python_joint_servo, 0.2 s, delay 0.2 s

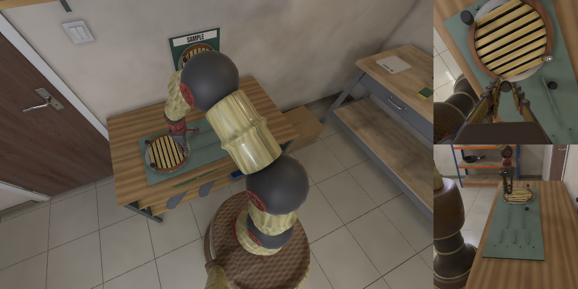R joints -14 15 38 95 0 32 -51, 540 127 106, 1 0 -100, 90 -43 1, 27. Torso joints 243. Camera 39 166 938, 46 -21 -86, -41 -91 0
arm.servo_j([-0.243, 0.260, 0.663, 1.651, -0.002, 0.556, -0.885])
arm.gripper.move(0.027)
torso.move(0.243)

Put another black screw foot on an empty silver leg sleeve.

arm.servo_j([-0.281, 0.254, 0.667, 1.658, 0.009, 0.549, -1.130])
arm.gripper.move(0.021)
